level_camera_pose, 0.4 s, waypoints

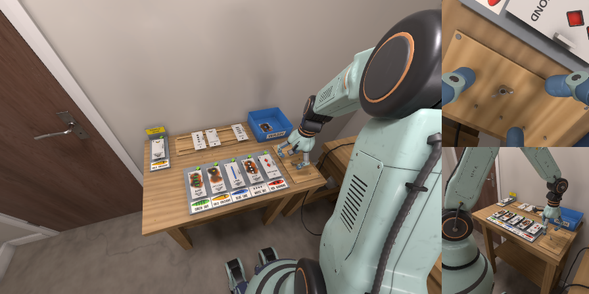R 303 562 414, 0 100 0, -29 0 96, 68, tips 0 -50 147, 33 19 141, -33 19 141. Base. Head -16 50. Camera 621, 0 77 64, 100 0 0
R576640354500600500471500596068t500500500i500500500m500500500 B500500500 E500500

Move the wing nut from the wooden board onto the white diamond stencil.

R582644354500600500536500593037t500519487i487493492m513493492 E499499
